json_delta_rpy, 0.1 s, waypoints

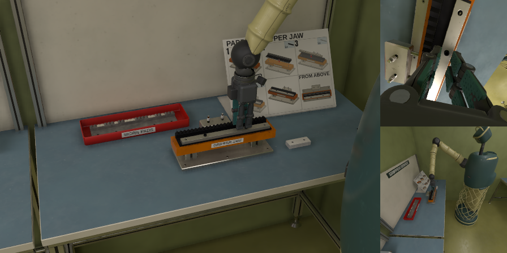R 622 -342 126, -1 0 -100, -79 62 1, 20. Camera 49 793 936, 47 -69 -55, -83 -56 -1

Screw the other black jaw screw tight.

{"arm": {"position": {"x": -0.1, "y": 0.5, "z": 32.4}, "rotation": {"roll": -2.4, "pitch": 1.6, "yaw": 6.1}}}
